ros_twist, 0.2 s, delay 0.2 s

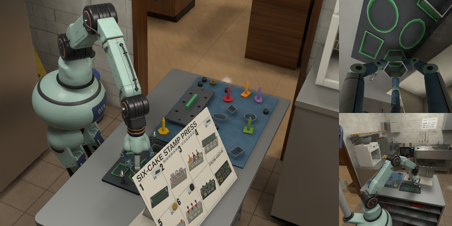R 425 -424 64, 5 -12 -99, 99 -14 7, 43, tips 0 -30 146, 26 14 146, -25 15 146. Base. Camera 869 -1511 1211, -23 76 -61, 95 30 2

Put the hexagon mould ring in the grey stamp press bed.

twist: {linear: {x: -0.001, y: 0.000, z: -0.022}, angular: {x: 0.05, y: 0.05, z: 0.00}}
gripper: {position: 0.028}
thumb: {thumb_x: 0.000, thumb_y: 0.000, thumb_z: 0.000}
index: {index_x: 0.000, index_y: 0.000, index_z: 0.000}
middle: {middle_x: 0.000, middle_y: 0.000, middle_z: 0.000}
cmd_vel: {linear: {x: 0.000, y: 0.000}, angular: {z: 0.00}}
